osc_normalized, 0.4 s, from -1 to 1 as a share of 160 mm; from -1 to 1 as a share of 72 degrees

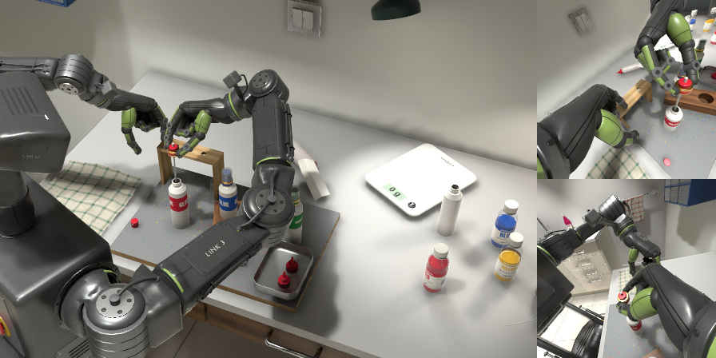R 406 85 230, -77 0 -63, -4 100 4, 10, tips 16 29 124, 15 64 125, 7 45 63, -10 43 57, -22 42 51. L 420 189 178, -3 -34 -94, -100 9 0, 32, tips 15 -14 124, 15 -80 125, 7 -43 74, -10 -40 66, -22 -39 60. Base. Camera -291 -846 1187, 53 51 -67, 69 -72 0

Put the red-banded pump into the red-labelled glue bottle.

[0.000, -0.001, -0.334, 0.000, 0.000, 0.000, 1.00, 0.000, 0.000, 0.000, 0.000, 0.000, 0.000, 0.000, 0.000, 0.000, 0.000, 0.000, 0.000, 0.000, 0.000, 0.000, 0.000, 0.000, 0.000, 0.000, 0.000, 0.000, 0.32, 0.000, 0.000, 0.000, 0.000, 0.000, 0.000, 0.000, 0.000, 0.000, 0.000, 0.000, 0.000, 0.000, 0.000, 0.000, 0.000, 0.000, 0.000]
